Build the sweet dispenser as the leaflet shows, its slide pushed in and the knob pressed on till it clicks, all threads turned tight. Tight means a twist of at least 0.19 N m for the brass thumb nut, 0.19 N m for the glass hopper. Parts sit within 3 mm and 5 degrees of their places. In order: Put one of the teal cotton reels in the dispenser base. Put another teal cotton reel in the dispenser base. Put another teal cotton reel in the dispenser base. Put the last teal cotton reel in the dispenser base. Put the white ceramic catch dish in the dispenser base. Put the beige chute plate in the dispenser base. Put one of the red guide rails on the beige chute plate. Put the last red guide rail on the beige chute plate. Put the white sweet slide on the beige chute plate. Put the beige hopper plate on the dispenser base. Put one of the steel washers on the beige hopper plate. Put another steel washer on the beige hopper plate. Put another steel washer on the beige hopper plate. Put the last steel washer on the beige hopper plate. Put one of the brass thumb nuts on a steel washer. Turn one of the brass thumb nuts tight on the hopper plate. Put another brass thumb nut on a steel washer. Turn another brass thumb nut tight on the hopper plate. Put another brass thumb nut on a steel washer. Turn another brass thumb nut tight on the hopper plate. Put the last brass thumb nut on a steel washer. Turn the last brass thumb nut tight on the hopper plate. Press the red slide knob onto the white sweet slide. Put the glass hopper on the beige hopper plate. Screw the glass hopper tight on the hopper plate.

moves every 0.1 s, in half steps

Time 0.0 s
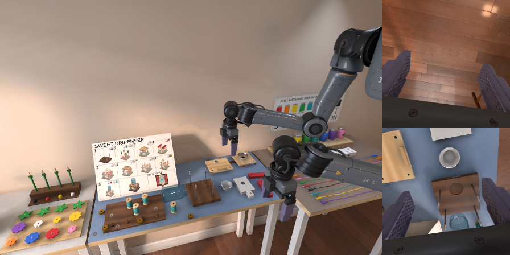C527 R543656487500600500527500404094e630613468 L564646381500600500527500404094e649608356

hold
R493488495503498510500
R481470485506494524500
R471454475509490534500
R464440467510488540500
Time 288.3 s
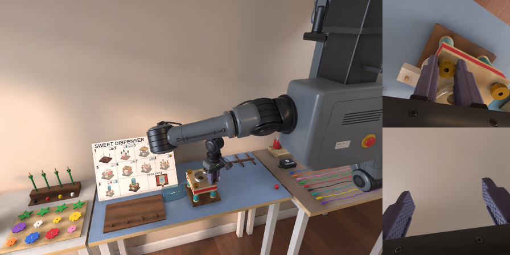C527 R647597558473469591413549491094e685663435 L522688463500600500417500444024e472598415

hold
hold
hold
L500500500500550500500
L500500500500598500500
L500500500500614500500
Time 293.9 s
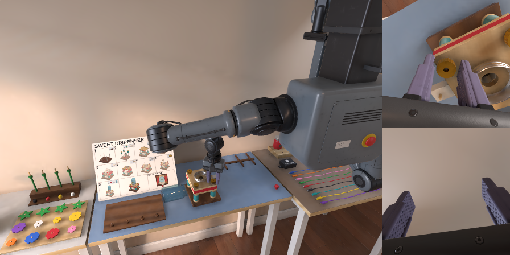C527 R647597558473469591413549491094e685663435 L522688463500600500403500525034e471597415

L500500500500384500500
L500500500500384500500
L500500500500392500466
L500500500500434500500
L500500500500476500500
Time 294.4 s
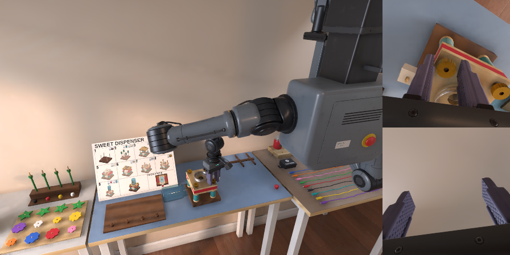C527 R647597558473469591413549491094e685663435 L522688463500600500417500444032e472598414

hold
hold
L500500500
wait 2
L500500500500550500500
L500500500500598500500
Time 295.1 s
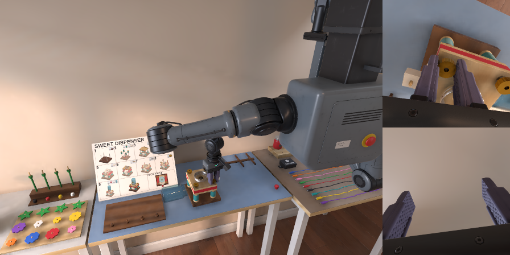C527 R647597558473469591413549491094e685663435 L522688463500600500406500467024e472598414

L500500500500614500500
L500500500500616500500
L500500500500616500500e500496504
L500500500500616500500
L500500500500616500500
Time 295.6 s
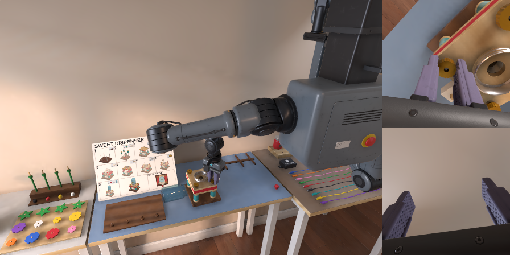C527 R647597558473470591413549491094e685663435 L522688463500600500427500569024e471597415

L498500501500616500500
L498500501500616500500
L498500501500616500500
L498500501501616502500
L498500501501616502500
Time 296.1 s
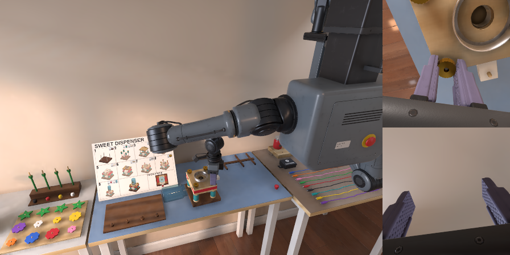C527 R647597558473469591413549491094e685663435 L522688463500600500529500596024e471598415

L498500501500616500500e500496504
L498500501500616500500
L499500503500616500500
L499500503500616500500
L499500503500616500500
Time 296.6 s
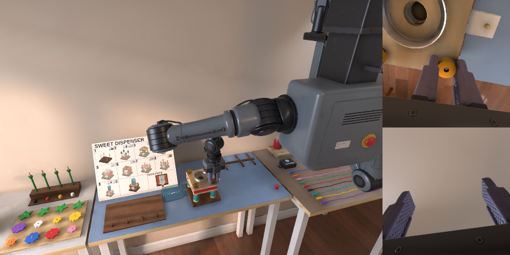C527 R647597558473470591413549491094e685663435 L522688462500600499598500518024e471597415

L499500503502616499500
L499500503502616499500
L499502503500616500500
L499502503500616500500e498494505
L499502503500616500500
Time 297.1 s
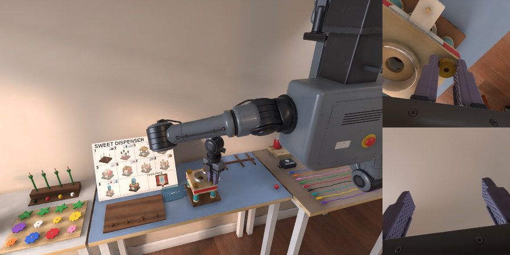C527 R647597558473470591413549491094e685663435 L522688462500600499560500420024e471597416

L501502502500616500500
L501502502500616500500
L501502502500616500500
L501502502500608500510
L501502502500568500509
